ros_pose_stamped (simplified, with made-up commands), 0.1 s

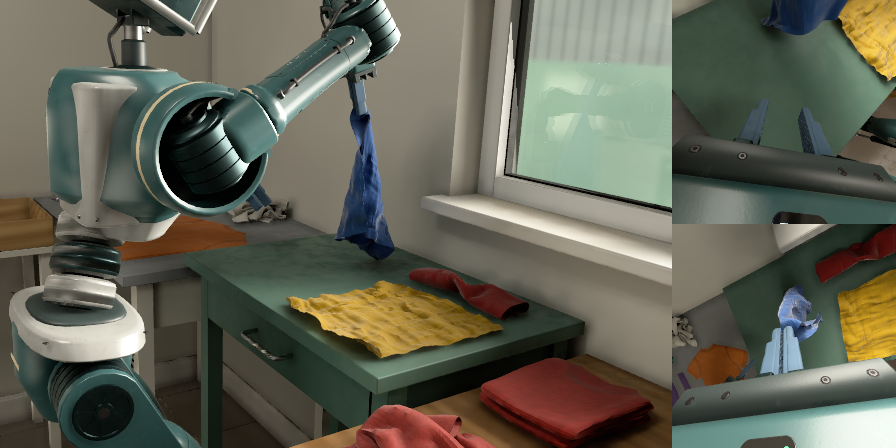R 518 74 1179, 35 13 -93, -13 -97 -19, 2. L 407 282 949, 43 -54 -73, -79 -62 -1, 40. Base. Camera -340 -1106 1291, 55 80 -24, 83 -56 4
right_pose: {position: {x: 0.5176, y: 0.0738, z: 1.1794}, orientation: {x: -0.979, y: 0.079, z: -0.170, w: 0.082}}
right_gripper: {position: 0.0018}
left_pose: {position: {x: 0.4071, y: 0.2821, z: 0.9490}, orientation: {x: 0.835, y: -0.407, z: 0.335, w: 0.158}}
left_gripper: {position: 0.0398}
base: {forward: 0.0000, left: 0.0000, turn_left: 0.000}

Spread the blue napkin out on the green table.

right_pose: {position: {x: 0.5206, y: 0.0731, z: 1.1844}, orientation: {x: -0.970, y: 0.149, z: -0.164, w: 0.102}}
right_gripper: {position: 0.0004}
left_pose: {position: {x: 0.4049, y: 0.2775, z: 0.9526}, orientation: {x: 0.834, y: -0.393, z: 0.352, w: 0.162}}
